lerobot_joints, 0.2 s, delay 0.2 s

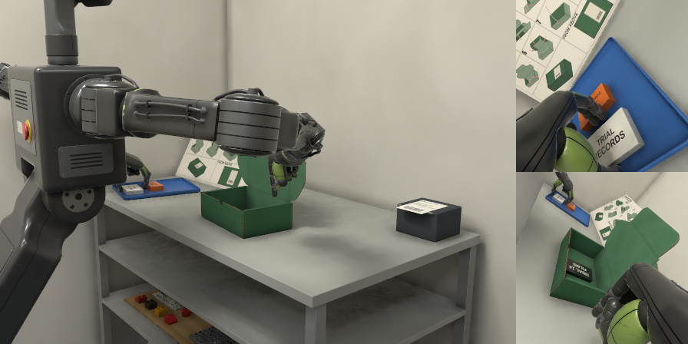R joints 87 73 -97 111 127 -40 -54, 431 -203 138, 9 26 -96, 33 90 28, 0, tips 21 44 80, 18 47 124, 6 43 74, -10 41 67, -22 39 60. L joints 57 103 -93 114 29 -21 45, 355 515 22, 11 25 -96, -99 13 -7, 64, tips 15 -7 125, 24 -86 126, 7 -86 125, -10 -40 67, -22 -40 59. Torso joints 433. Base. Camera -295 -1203 442, 55 81 -20, 83 -56 0
{"right_j1.pos": 87.5, "right_j2.pos": 73.0, "right_j3.pos": -97.5, "right_j4.pos": 110.8, "right_j5.pos": 126.6, "right_j6.pos": -40.0, "right_j7.pos": -53.8, "right_grip.pos": 0, "right_thumb_x.pos": 21.1, "right_thumb_y.pos": 44.2, "right_thumb_z.pos": 80.1, "right_index_x.pos": 17.7, "right_index_y.pos": 47.0, "right_index_z.pos": 124.3, "right_middle_x.pos": 5.9, "right_middle_y.pos": 43.5, "right_middle_z.pos": 74.1, "right_ring_x.pos": -9.8, "right_ring_y.pos": 40.7, "right_ring_z.pos": 66.5, "right_little_x.pos": -22.4, "right_little_y.pos": 39.1, "right_little_z.pos": 59.6, "left_j1.pos": 57.1, "left_j2.pos": 102.7, "left_j3.pos": -93.4, "left_j4.pos": 114.3, "left_j5.pos": 29.5, "left_j6.pos": -21.5, "left_j7.pos": 45.2, "left_grip.pos": 67, "left_thumb_x.pos": 15.0, "left_thumb_y.pos": -6.9, "left_thumb_z.pos": 124.5, "left_index_x.pos": 23.7, "left_index_y.pos": -86.3, "left_index_z.pos": 125.8, "left_middle_x.pos": 6.7, "left_middle_y.pos": -86.4, "left_middle_z.pos": 125.4, "left_ring_x.pos": -9.8, "left_ring_y.pos": -40.1, "left_ring_z.pos": 66.5, "left_little_x.pos": -21.6, "left_little_y.pos": -39.6, "left_little_z.pos": 59.1, "t1.pos": 433.3, "forward.pos": 0.0, "left.pos": 0.0, "turn_left.pos": 0.0}

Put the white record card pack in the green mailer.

{"right_j1.pos": 87.5, "right_j2.pos": 73.0, "right_j3.pos": -97.5, "right_j4.pos": 110.8, "right_j5.pos": 126.6, "right_j6.pos": -40.0, "right_j7.pos": -53.8, "right_grip.pos": 0, "right_thumb_x.pos": 21.1, "right_thumb_y.pos": 44.4, "right_thumb_z.pos": 80.2, "right_index_x.pos": 17.5, "right_index_y.pos": 47.3, "right_index_z.pos": 124.5, "right_middle_x.pos": 5.9, "right_middle_y.pos": 43.5, "right_middle_z.pos": 74.1, "right_ring_x.pos": -10.0, "right_ring_y.pos": 40.2, "right_ring_z.pos": 66.8, "right_little_x.pos": -22.4, "right_little_y.pos": 38.8, "right_little_z.pos": 60.1, "left_j1.pos": 57.1, "left_j2.pos": 102.7, "left_j3.pos": -93.4, "left_j4.pos": 114.3, "left_j5.pos": 29.4, "left_j6.pos": -21.5, "left_j7.pos": 45.2, "left_grip.pos": 37, "left_thumb_x.pos": 15.8, "left_thumb_y.pos": -30.4, "left_thumb_z.pos": 121.7, "left_index_x.pos": 22.9, "left_index_y.pos": -71.2, "left_index_z.pos": 123.9, "left_middle_x.pos": 5.7, "left_middle_y.pos": -70.0, "left_middle_z.pos": 122.9, "left_ring_x.pos": -9.8, "left_ring_y.pos": -40.1, "left_ring_z.pos": 63.5, "left_little_x.pos": -20.6, "left_little_y.pos": -39.6, "left_little_z.pos": 57.1, "t1.pos": 433.3, "forward.pos": 0.1, "left.pos": 0.0, "turn_left.pos": 0.0}
